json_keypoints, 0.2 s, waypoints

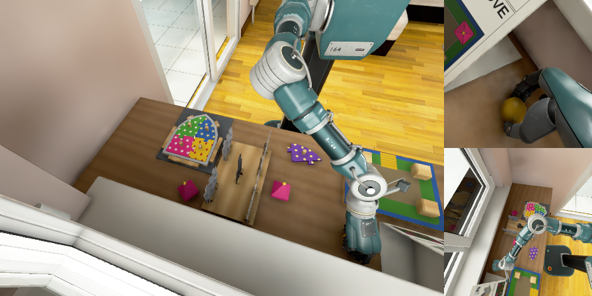R 668 24 15, 0 1 -100, 97 26 0, 39, tips 15 17 124, 24 70 126, 6 72 125, -10 40 65, -21 39 59. Base. Camera 802 -299 669, -53 -11 -84, -12 99 -5
{"arm": {"points": [667.4, 23.3, 134.7, 639.4, 16.5, 14.6, 696.0, 31.6, 14.8], "thumb": [14.9, 17.3, 124.4], "index": [23.8, 70.4, 125.6], "middle": [6.4, 71.5, 125.2], "ring": [-9.6, 40.5, 65.0], "little": [-21.4, 38.8, 58.8]}, "base": [0.0, 0.0, 0.000]}

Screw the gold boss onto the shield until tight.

{"arm": {"points": [666.2, 21.0, 150.0, 645.8, 16.2, 29.9, 686.9, 27.5, 30.0], "thumb": [16.8, 36.3, 120.6], "index": [23.1, 61.7, 123.0], "middle": [6.4, 64.8, 122.6], "ring": [-9.6, 40.5, 62.0], "little": [-20.4, 38.8, 56.5]}, "base": [-0.1, 0.0, 0.000]}
